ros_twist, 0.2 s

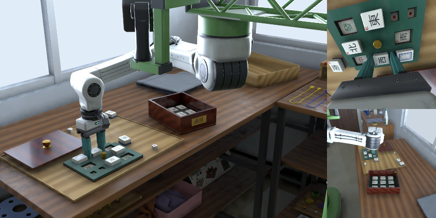R 719 150 33, 0 0 -100, 3 100 0, 47. Base. Camera -253 926 675, 60 -70 -38, -76 -65 -1

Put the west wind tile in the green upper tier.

twist: {linear: {x: 0.000, y: 0.000, z: 0.000}, angular: {x: 0.00, y: 0.00, z: 0.00}}
gripper: {position: 0.054}
cmd_vel: {linear: {x: 0.000, y: 0.000}, angular: {z: 0.00}}
